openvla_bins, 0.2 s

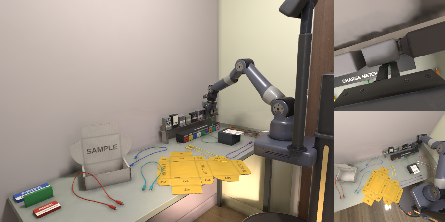R 321 42 1879, -13 92 36, 71 -17 69, 10. Base. Camera 549, -4 -98 -20

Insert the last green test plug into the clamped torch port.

128 128 128 128 128 128 55 128 128 128
